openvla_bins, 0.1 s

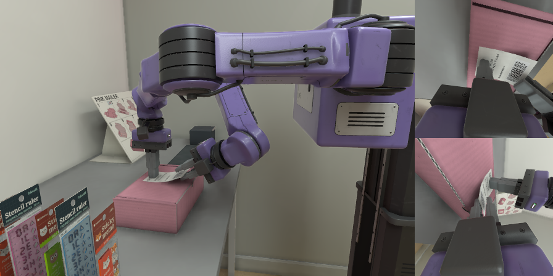R -62 89 743, -73 35 59, -49 -86 -9, 14. L -149 96 779, 0 97 23, 97 5 -22, 0. Base. Camera 358, -1 -97 -23

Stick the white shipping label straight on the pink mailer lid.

134 128 124 128 128 128 38 128 128 128 128 128 128 0 128 128 128
